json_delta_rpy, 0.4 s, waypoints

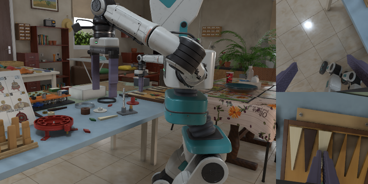R 295 -770 44, 0 0 -100, -56 -83 0, 5. L 360 420 271, 0 0 -100, 56 -83 0, 128. Base. Camera 201 1207 427, 6 -98 -20, -100 -6 3

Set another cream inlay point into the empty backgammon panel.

{"right": {"position": {"x": 0.5, "y": -0.7, "z": -21.9}, "rotation": {"roll": 0.3, "pitch": 0.4, "yaw": 0.0}, "grip": 0.06}, "base": {"forward": 0.0, "left": 0.1, "turn_left": 0.0}}
